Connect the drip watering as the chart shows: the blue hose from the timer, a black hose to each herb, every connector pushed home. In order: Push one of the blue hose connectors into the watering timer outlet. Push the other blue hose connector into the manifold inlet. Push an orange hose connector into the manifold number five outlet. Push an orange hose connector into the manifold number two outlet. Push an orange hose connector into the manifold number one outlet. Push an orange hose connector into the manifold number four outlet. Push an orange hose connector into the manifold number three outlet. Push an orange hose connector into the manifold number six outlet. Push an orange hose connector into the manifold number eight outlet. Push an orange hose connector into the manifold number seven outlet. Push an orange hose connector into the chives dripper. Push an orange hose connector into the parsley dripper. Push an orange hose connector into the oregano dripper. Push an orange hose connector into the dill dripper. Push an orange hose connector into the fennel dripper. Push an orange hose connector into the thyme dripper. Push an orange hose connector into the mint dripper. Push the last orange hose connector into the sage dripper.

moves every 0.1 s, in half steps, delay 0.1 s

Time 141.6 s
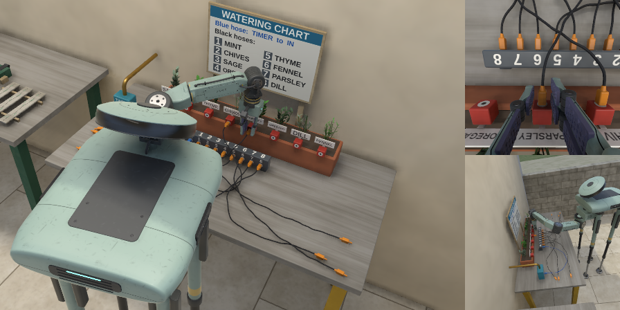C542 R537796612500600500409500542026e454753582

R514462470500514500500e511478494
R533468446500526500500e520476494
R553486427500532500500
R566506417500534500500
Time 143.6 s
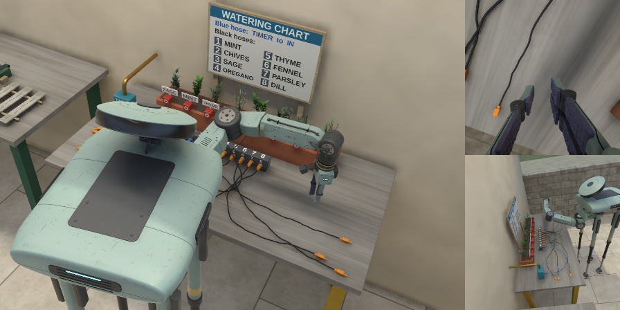C542 R599805531499600500501500600026e516756569

R568518414500534498500e576516438
R568518414500536498500e575518431
R566520417500534500500e568518428
R560522426500530498500e559516430
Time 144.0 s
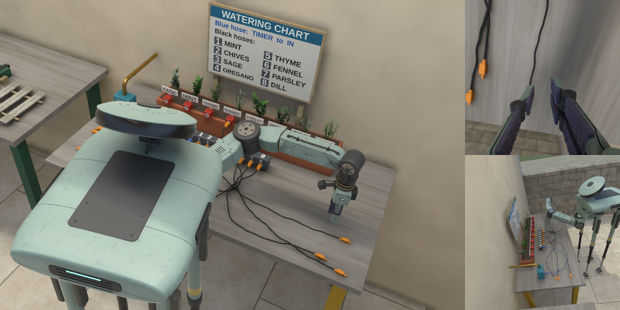C542 R615809511499600500529500596026e536760551

R541528449500524498500
R524528474500516498500
R509516494498508498500
R502506498
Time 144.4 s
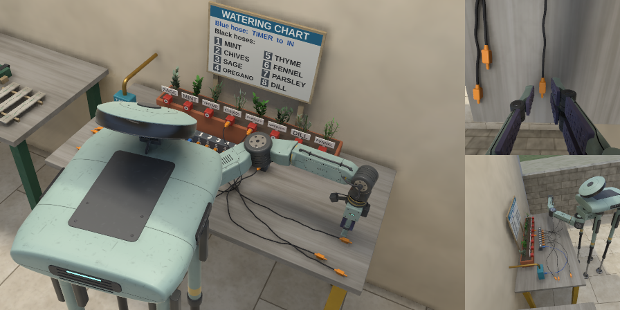C542 R621814504499600500541500591026e542763544

hold
hold
R500508502
R500520502
